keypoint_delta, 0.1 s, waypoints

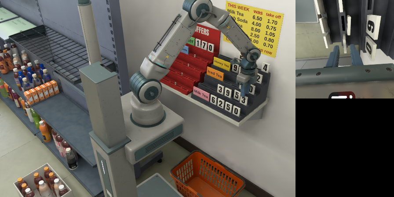R 421 884 1226, 1 100 0, 74 0 67, 25. Base. Camera 1016, -4 58 81, 100 7 0

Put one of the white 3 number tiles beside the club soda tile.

R499512500502500501502499501 B500500500
